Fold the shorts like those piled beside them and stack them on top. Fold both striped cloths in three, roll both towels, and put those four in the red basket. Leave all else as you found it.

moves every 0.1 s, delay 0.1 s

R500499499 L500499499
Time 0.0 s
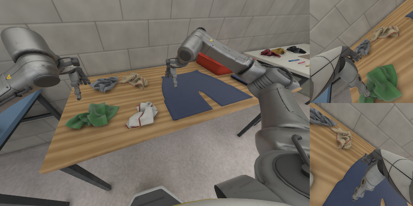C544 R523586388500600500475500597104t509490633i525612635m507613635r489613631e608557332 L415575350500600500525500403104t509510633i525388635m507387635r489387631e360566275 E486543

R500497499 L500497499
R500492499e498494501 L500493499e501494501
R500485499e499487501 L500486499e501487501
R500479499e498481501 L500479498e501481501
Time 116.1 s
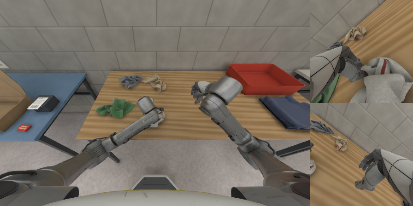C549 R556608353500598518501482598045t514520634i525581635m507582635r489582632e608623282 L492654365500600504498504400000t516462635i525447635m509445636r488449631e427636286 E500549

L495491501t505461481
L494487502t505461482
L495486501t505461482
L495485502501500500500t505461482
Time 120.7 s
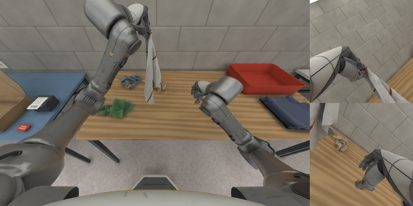C549 R556608353500598518501482598045t514520634i525581635m507582635r489582632e608623282 L490538384522577560473564428000t516462635i525447635m509445637r488449631e426589326 E500549

Lt505461481
Lt505461481
Lt505461481
Lt505461481
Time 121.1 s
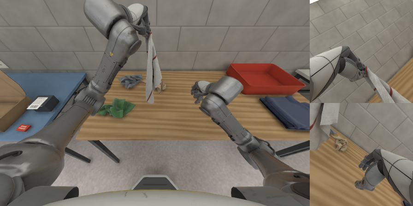C549 R556608353500598518501482598045t514520634i525581635m507582635r489582632e608623282 L490538384522577560473564428000t516462635i525447635m509445637r488449631e426589326 E500549

Lt505461481
Lt505461481
Lt505461481
Lt505461481
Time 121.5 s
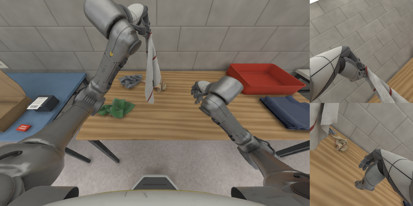C549 R556608353500598518501482598045t514520634i525581635m507582635r489582632e608623282 L490538384522577560473564428000t516462635i525447635m509445637r488449631e426589326 E500549

Lt505461481
Lt505461481
Lt505461481
Lt505461481
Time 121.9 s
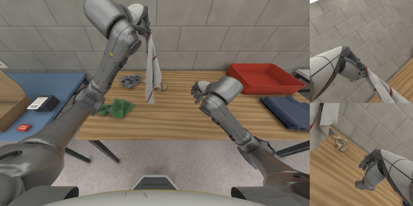C549 R556608353500598518501482598045t514520634i525581635m507582635r489582632e608623282 L490538384522577560473564428000t516462635i525447635m509445637r488449631e426589326 E500549

Lt505461481
Lt505461481
Lt505461481
Lt505461481
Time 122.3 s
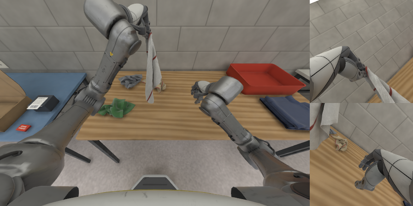C549 R556608353500598518501482598045t514520634i525581635m507582635r489582632e608623282 L490538384522577560473564428000t516462635i525447635m509445637r488449631e426589326 E500549

Lt505461481
Lt505461481
Lt505461481
Lt505461481
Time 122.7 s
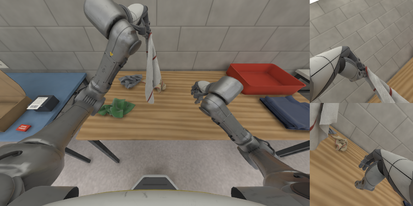C549 R556608353500598518501482598045t514520634i525581635m507582635r489582632e608623282 L490538384522577560473564428000t516462635i525447635m509445637r488449631e426589326 E500549

Lt505461481
Lt505461481
Lt505461481
Lt505461481
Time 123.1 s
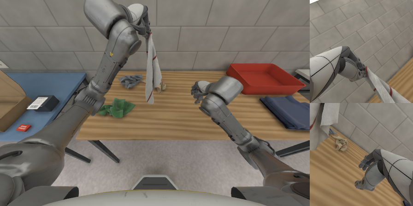C549 R556608353500598518501482598045t514520634i525581635m507582635r489582632e608623282 L490538384522577560473564428000t516462635i525447635m509445637r488449631e426589326 E500549

Lt505461481
Lt505461481
Lt505461481
Lt505461481
Lt505461481
Lt505461481
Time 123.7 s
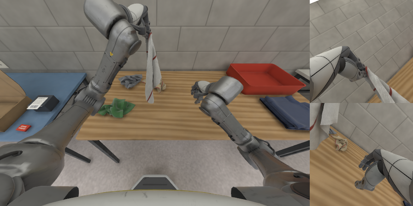C549 R556608353500598518501482598045t514520634i525581635m507582635r489582632e608623282 L490538384522577560473564428000t516462635i525447635m509445637r488449631e426589326 E500549

Lt505461481
Lt505461481
Lt505461481
Lt505461481
Lt505461481
Lt505461481
R498497499499499503500 L498499497500504500500t505461481
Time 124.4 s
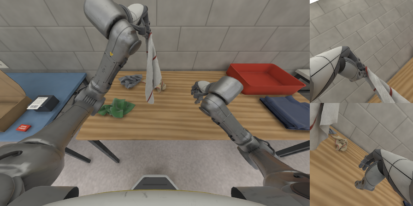C549 R556608353500598518501482598045t514520634i525581635m507582635r489582632e608623282 L490538384522577560473564428000t516462635i525447635m509445637r488449631e426589326 E500549

R496496500498498508500 L497499495500510501500t505461481
R495495500498498511500 L495499494500514501500t505461481
R495494500498498512500 L494499495500515500500t505461481
R495494500498497512500 L494499495499515500500t505461481
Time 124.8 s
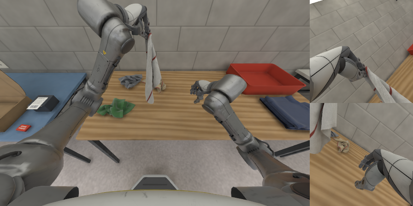C549 R554607353490598515500485599045t514520634i525581635m507582635r489582632e607624281 L489538383528577557464564432000t516462635i525447635m509445637r488449631e422590325 E500549

R495495500498497512500 L495499495499515501500t505461481
R495495500497497512500 L496499494499515501500t505461481
R495495500497498512500 L496499494500515500500t505461481
R495495500498498512500 L496499494500515500500t505461481
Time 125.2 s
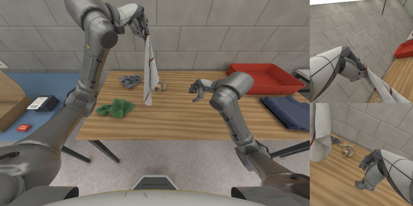C549 R552605354473596511498488599045t514520634i525581635m507582635r489582632e605626280 L488538381539578549450562440000t516462635i525447635m509445637r488449631e416590324 E500549

R494495500498497512500 L495499495499515501500t505461481
R495495500498497512500 L495498495499515501500t505461481
R495495500497497512500 L496499495499515501500t505461481
R495496500497497512500 L497499494499515500500t505461481
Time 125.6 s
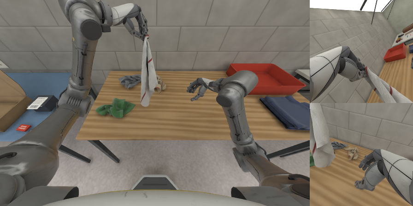C549 R549603354457590506496491600045t514520634i525581635m507582635r489582632e603629278 L487538379547579539437561452000t516462635i525447635m509445637r488449631e411589323 E500549

R495495500498498512500 L496499495500515500500t505461481
R495495500498498512500 L496499495500515501500t505461481
R495495500498497511500 L496498495499515501500t505461481
R495496500497497512500 L497499495499515501500t505461481
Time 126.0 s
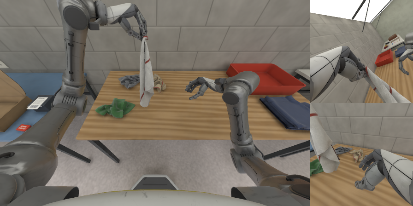C549 R546601354442581501494494600045t514520634i525581635m507582635r489582632e600631277 L486538376554580528428561466000t516462635i525447635m509445637r488449631e408587322 E500549

R495496500497498512500 L497499495499515501500t505461481
R495496500497498512500 L497499495499515501500t505461481
R494496500498497512500 L497498495499515500500t505461481
R494496500498497512500 L497498495500515500500t505461481
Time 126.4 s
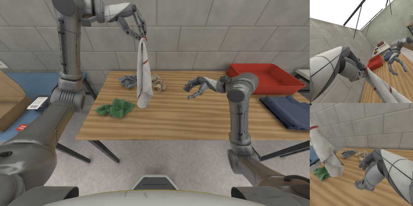C549 R544599354429570495491497600045t514520634i525581635m507582635r489582632e597633276 L485538374557581515421559482000t516462635i525447635m509446637r488449631e408583324 E500549

R495496500497497512500 L497499494500515501500t505461481
R495496500497498512500 L497499495500515501500t505461481
R494496500498498512500 L497499495499515501500t505461481
R494497500498497512500e485506499 L498498495499515501500t505461481
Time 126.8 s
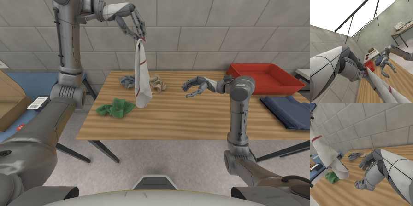C549 R541597354418557490487499599045t514520634i525581635m507582635r489582632e593635275 L484538372559581502419559499000t516462635i525447635m509446637r488449631e410580326 E500549

R494496500498497512500 L498499495499514501500t505461481
R496497500498498508500 L499499496500510501500t505461482
L499499497500505501500t505461482
R500499499500500501500 Lt505461481
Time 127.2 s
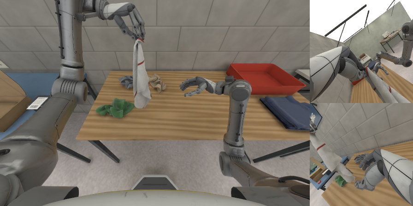C549 R539596355411543485483500599045t514520634i525581635m507582635r489582632e588638274 L483538370557582491420558514000t516462635i525447635m509446637r488449631e413576328 E500549

Lt505461481
Lt505461481
R499499499 Lt505461481
Lt505461481
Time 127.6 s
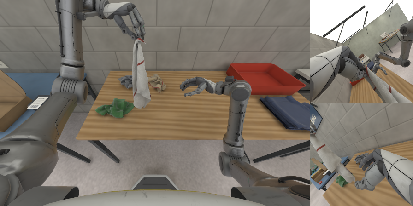C549 R539596355411542485483500599045t514520634i525581635m507582635r489582632e588638274 L483538370557582490419557515000t516462635i525447635m509446637r488449631e413575328 E500549

R499498498 L500500499t505461481
Lt505461481
Lt505461481
L500499498t505461481
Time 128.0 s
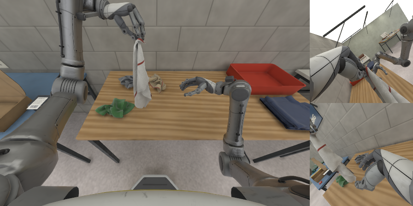C549 R538596355411542485483500599045t514520634i525581635m507582635r489582632e588638274 L483538370556582490419557515000t516462635i525447635m509446637r488449631e413575328 E500549

Lt505461481
Lt505461481
Lt505461481
Lt505461481
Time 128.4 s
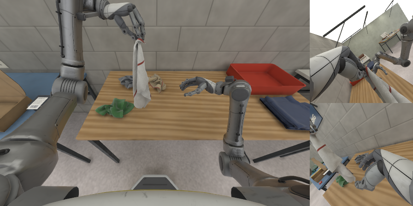C549 R538596355411542485483500599045t514520634i525581635m507582635r489582632e588638274 L484538370556582490419557515000t516462635i525447635m509446637r488449631e413575328 E500549

Lt505461481
Lt505461481
Lt505461481
Lt505461481
Lt505461481
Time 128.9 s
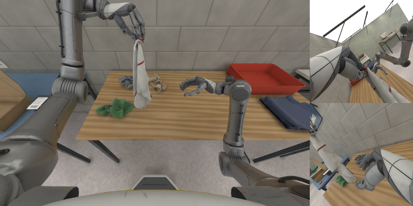C549 R538596355411542485483500599045t514520634i525581635m507582635r489582632e588638274 L484538370556582490419557515000t516462635i525447635m509446637r488449631e413575328 E500549

Lt505461481
Lt505461481
Lt505461481
Lt505461481
Lt505461481
Ri500501500r500499499 Lt505461481
R494498501500498500500t501504500i500497500m500496500r500496499 L499499497500502500500t505461481
R486495504499495501500i500499500m500499500r500496500 L498499495500505500500t505461481
R480493507499493502500t501515497i500492499m500496499 L497499494500507500500t505461481
R478492509499492502500t500501500i500499500m500498500 L496499494500508500500t505461481
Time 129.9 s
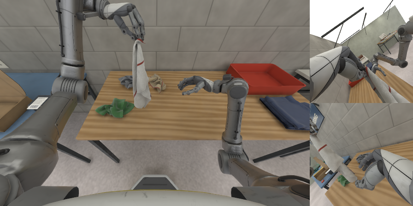C549 R535594356411541480479501598040t514524634i525580635m507580635r489579631e587637276 L483538369556582487420557518000t516462635i525447635m509446637r488449631e413575328 E500549

R478492509500492502500t500504500i500498500m500498500 L496499493500509500500t505461481
R478492508500492501500t499494502i500501501 L496499492500509500500t505461481
R478493507499492501500 L497499492500508500500t505461481e499493501
R479492507499492502500t499496500 L497499493500508500500t505461481e496490501
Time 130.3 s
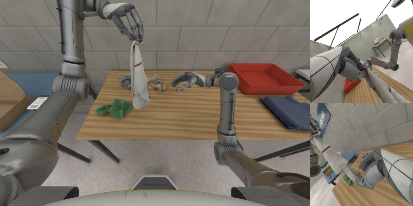C549 R526592359413539469467501594035t515526634i525577635m507577635r489578632e585633284 L482538366554582481423558528000t516462635i525447635m509446637r488449631e415573329 E500549

R479493507500492502500 L497499493500508500500t505461481e496488502
R478493508500493502500 L497499493500508500500t505461481e499490502
R478493508499493502500 L497499493500508500500t505461481e499490502
R478492508499492502500 L497499493500508500500t505461481e498490501
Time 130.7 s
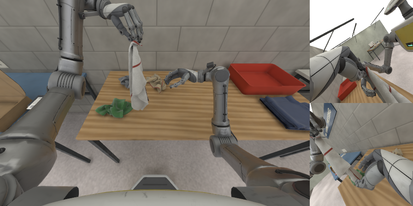C549 R517589362416536459456501590038t514523634i525577636m507577635r489578632e580630292 L480538363552582475427558536000t516462635i525447635m509446637r488449631e413569329 E500549

R479492508500492501500 L497499493500508500500t505461481e500490502
R479492508500493501500 L497499492500508500500t505461481e501491502
R478493507499493502500 L497499492500508500500t505461481e501491502
R478492507499492502500 L497498493500508500500t505461481e501489502
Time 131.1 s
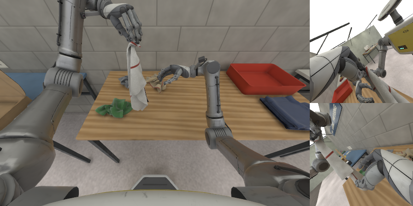C549 R508586366421534449446501584038t514523634i525577636m507577635r489578632e576625300 L479538361549582469432558544000t516462635i525447635m509446637r488449631e412566329 E500549

R479492508500492502500 L497499493500508501500t505461481e504490503
R479493508500492502500e496482519 L497499493500508501500t505461481e506493503
R484495505499495501500e502485514 L499500494500506500500t505461481
R493497502e503491507 Lt505461481
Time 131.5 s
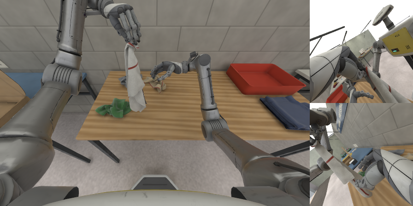C549 R500583369427531440436500577038t514523634i525577636m507577635r489578632e571618307 L477538358544582464437557552000t516462635i525447635m509446637r488449631e413563330 E500549

R499498499500500500500 L501498497500501500500t505461481
R501499498 Lt505461481
Lt505461481
Lt505461481
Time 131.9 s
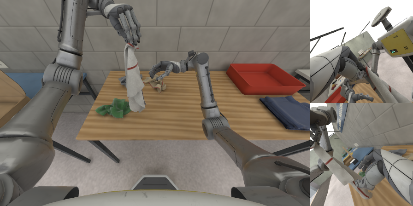C549 R499583369427531439436500577038t514523634i525577636m507577635r489578632e572617309 L477538358544582463438558553000t516462635i525447635m509446637r488449631e413563330 E500549

Lt505461481
R502499499 Lt505461481
R502499499 Lt505461481
Lt505461481
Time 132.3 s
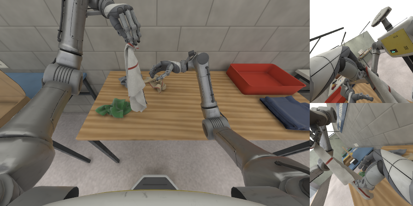C549 R499583369427531439436500577038t514523634i525577636m507577635r489578632e572617308 L478538358544582463438558553000t516462635i525447635m509446637r488449631e413563330 E500549

Lt505461481
Lt505461481
Lt505461481
Lt505461481
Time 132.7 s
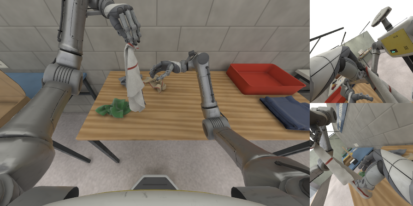C549 R499583369427531439436500577038t514523634i525577636m507577635r489578632e572617308 L478538358544582463438558553000t516462635i525447635m509446637r488449631e413563330 E500549

Lt505461481
Lt505461481
Lt505461481
Lt505461481
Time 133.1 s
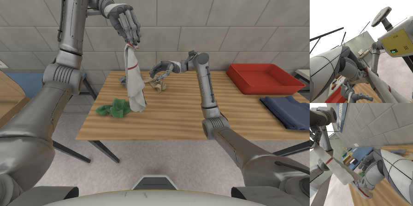C549 R499583369427531439436500577038t514523634i525577636m507577635r489578632e572617308 L478538358544582463438558553000t516462635i525447635m509446637r488449631e413563330 E500549

Lt505461481
Lt505461481
Lt505461481
Lt505461481
Lt505461481
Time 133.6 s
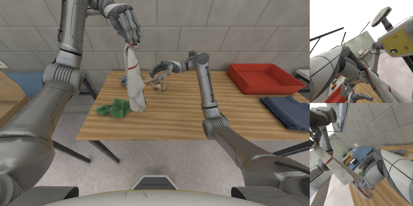C549 R499583369427531439436500577038t514523634i525577636m507577635r489578632e572617308 L478538358544582463438558553000t516462635i525447635m509446637r488449631e413563330 E500549

Lt505461481
Lt505461481
Lt505461481
R497500496 Lt505461481
R492500493 Lt505461481
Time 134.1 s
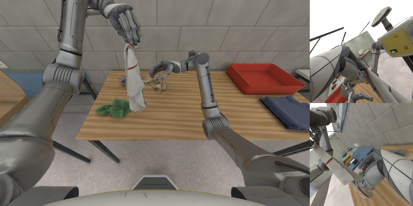C549 R499583369427531439436500577038t514523634i525577636m507577635r489578632e572617308 L478538358544582463438558553000t516462635i525447635m509446637r488449631e413563330 E500549

R488501491 Lt505461481
R486501490 Lt505461481
R486501490 Lt505461481
R487500490e497503498 Lt505461481
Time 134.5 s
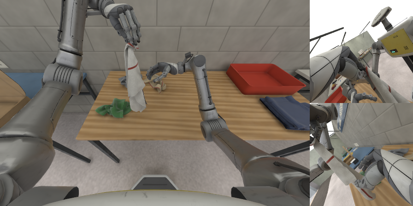C549 R494584366427531439436500577038t514523634i525577636m507577635r489578632e570619307 L478538358544582463438558553000t516462635i525447635m509446637r488449631e413563330 E500549

R488501490e503502498 Lt505461481
R490502490e506501498 Lt505461481
R490503490e503502497 Lt505461481
R490504490 Lt505461481
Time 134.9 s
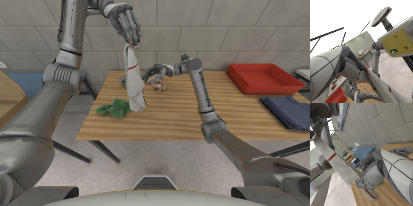C549 R489585362427531439436500577038t514523634i525577636m507577635r489578632e571620306 L478538358544582463438558553000t516462635i525447635m509446637r488449631e413563330 E500549

R490504490 Lt505461481
R490503490 Lt505461481
R490503490 Lt505461481
R490503490e501503498 Lt505461481
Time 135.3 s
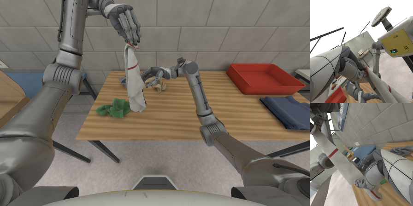C549 R485587359427531439436500577038t514523634i525577636m507577635r489578632e570622304 L478538358544582463438558553000t516462635i525447635m509446637r488449631e413563330 E500549

R493502492e504500499 Lt505461481
R497501496e503499500 Lt505461481
Lt505461481
L500500499t505461481
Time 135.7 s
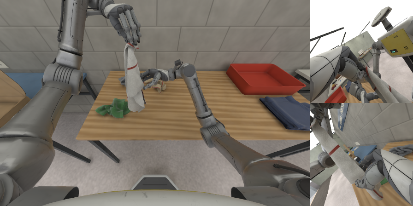C549 R482588357427531439436500577038t514523634i525577636m507577635r489578632e571623303 L478538358544582463438558553000t516462635i525447635m509446637r488449631e413563330 E500549

Lt505461481
Lt505461481
Lt505461481
Lt505461481
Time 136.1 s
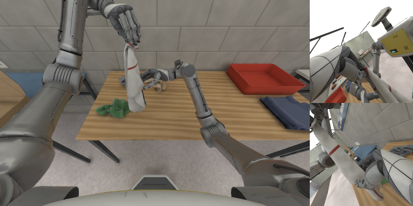C549 R482588357427531439436500577038t514523634i525577636m507577635r489578632e571623303 L477538358544582463438558553000t516462635i525447635m509446637r488449631e413563330 E500549

Lt505461481
Lt505461481
Lt505461481
Lt505461481
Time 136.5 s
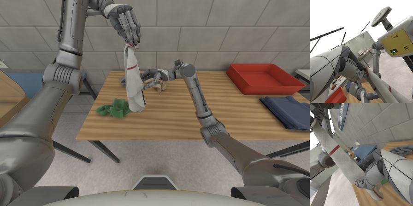C549 R482588357427531439436500577038t514523634i525577636m507577635r489578632e571623303 L477538358544582463438558553000t516462635i525447635m509446637r488449631e413563330 E500549

Lt505461481
Lt505461481
Lt505461481
Lt505461481
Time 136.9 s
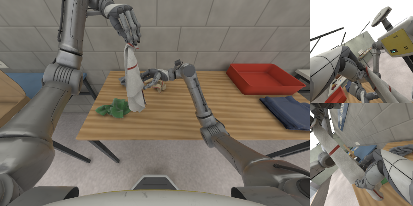C549 R482588357427531439436500577038t514523634i525577636m507577635r489578632e571623303 L477538358544582463438558553000t516462635i525447635m509446637r488449631e413563330 E500549

Lt505461481
Lt505461481
Rt501503500i500496500m500497500r500496500 Lt505461481
Rt501505500i500495500m500495500r500494500 Lt505461481
Ri500494500 Lt505461481
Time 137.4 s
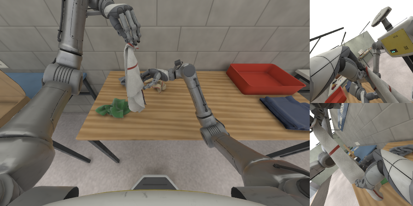C549 R482588357427531439436500577034t514525634i525575636m506576635r489576632e571623303 L477538358544582463438558553000t516462635i525447635m509446637r488449631e413563330 E500549

Rt501504500i500494500m500495500r500494500 Lt505461481
Rt501503500i500494500m500495500r500494500 Lt505461481
Rt501503500i500494500m500495500r500494500 Lt505461481
Rt501503500i500494500m500495500r500494500 Lt505461481
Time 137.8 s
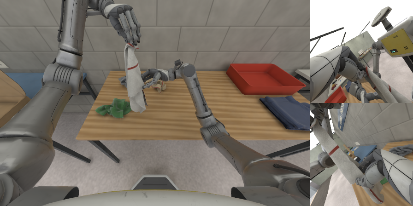C549 R482588357427531439436500577022t515530634i525568636m506569635r489568632e571623303 L477538358544582463438558553000t516462635i525447635m509446637r488449631e413563330 E500549

Rt501503500i500494500m500495500r500494500 Lt505461481
Rt501504500i500494499m500495500r500494500 Lt505461481
Ri500494499m500495500r500494500 Lt505461481
Rt501504500i500495500m500495500r500494500 Lt505461481
